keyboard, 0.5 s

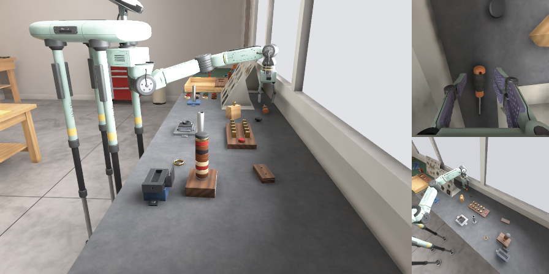R 322 332 1437, 0 100 0, -99 0 17, 56. Base. Camera 417, 0 36 93, 100 0 0

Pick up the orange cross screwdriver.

> d5 f17 w18 i12 l2 x8
